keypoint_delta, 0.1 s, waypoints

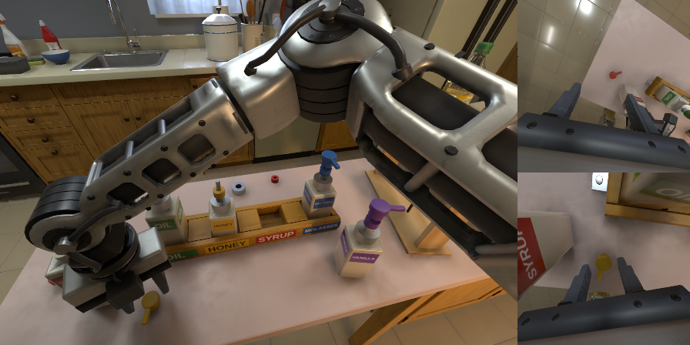R -185 382 142, 0 100 0, 84 0 54, 44. L -427 170 192, 0 100 0, 89 0 45, 72. Base. Camera 424, 0 64 77, 100 0 0

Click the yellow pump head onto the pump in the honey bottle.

R500511500500499501500500500 L500500500 B500500500
